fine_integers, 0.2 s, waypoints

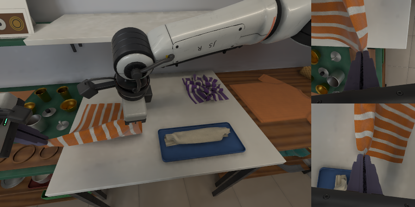R 431 17 983, 30 12 -95, 95 4 30, 2. L 405 286 966, 30 5 -95, -95 -2 -30, 2. Base. Head -10 45. Camera 150 -14 1321, 70 -12 -71, -17 -99 0
43127,1663,98270,20346,21641,4384,246,40512,28643,96575,-20667,20005,-2636,243,0,0,0,-1731,7848

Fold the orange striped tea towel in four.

43133,1666,100075,20330,21646,4387,0,40508,28642,98351,-20676,19994,-2638,0,-1,0,0,-1717,7857
